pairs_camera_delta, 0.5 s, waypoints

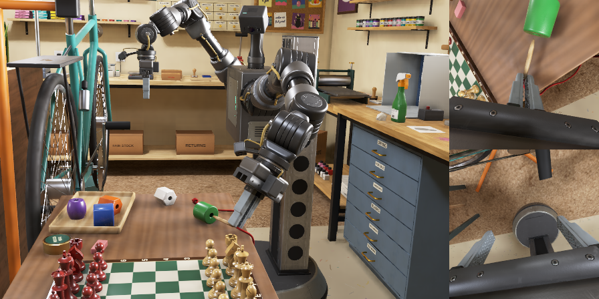R -282 -203 1794, -3 97 23, -13 -23 96, 110. L 25 144 995, -52 85 -7, 61 42 67, 6. Camera 393, 3 -97 -23

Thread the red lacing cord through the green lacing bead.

R: position x=+0 y=+0 z=+0 | L: position x=-1 y=-1 z=+1 rotation rx=-0.5 ry=+1.2 rz=+0.5 grip=-5
